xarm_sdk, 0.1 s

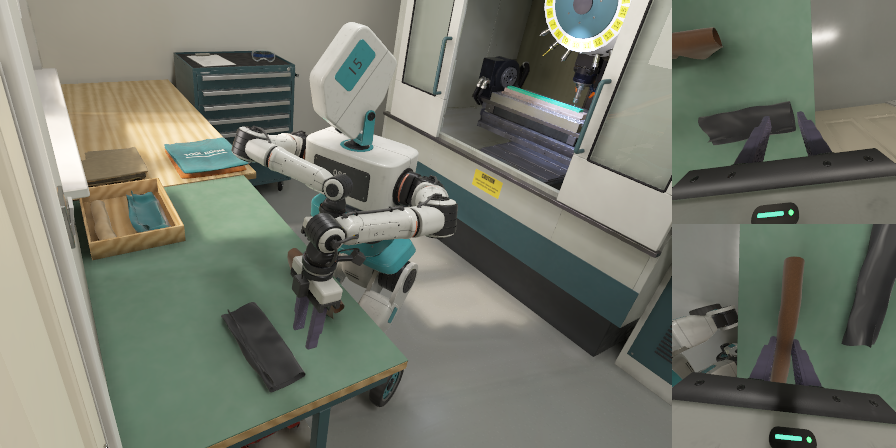R 366 95 71, 17 -7 -98, 90 -40 19, 28. L 607 253 122, 7 -7 -100, 40 92 -4, 50. Base. Camera 1191 687 837, -72 -47 -51, -59 80 8
right.set_servo_cartesian([366.1, 95.0, 71.2, 169.3, -0.1, 66.3])
right.set_gripper_position(186)
left.set_servo_cartesian([607.0, 253.3, 122.3, -177.9, 5.1, 156.9])
left.set_gripper_position(330)
base.move(0.0, 0.0, 0.0)

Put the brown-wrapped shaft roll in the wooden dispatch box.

right.set_servo_cartesian([367.0, 93.8, 74.0, 169.3, 0.0, 66.2])
right.set_gripper_position(121)
left.set_servo_cartesian([606.9, 253.3, 122.3, -177.9, 5.2, 156.9])
base.move(0.2, 0.0, 0.0)
